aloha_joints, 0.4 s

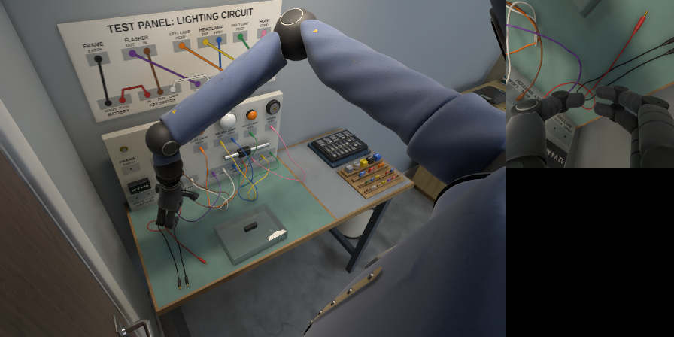R joints 98 11 -120 99 -59 -7 46, 756 60 113, 17 2 -98, -63 77 -9, 14, tips 0 -19 159, 15 18 160, -15 18 160. Torso joints 876. Base. Camera 110 247 912, 57 -47 -68, -62 -79 3
[1.706, 0.193, -2.103, 1.720, -1.023, -0.116, 0.811, 0.09, 0.000, -0.019, 0.159, 0.015, 0.018, 0.160, -0.015, 0.018, 0.160, 0.876, 0.000, 0.000, 0.000]

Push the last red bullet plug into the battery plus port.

[1.747, 0.206, -2.206, 1.776, -0.850, -0.020, 0.063, 0.09, 0.000, -0.019, 0.159, 0.015, 0.018, 0.160, -0.015, 0.017, 0.160, 0.876, 0.000, 0.000, -0.001]
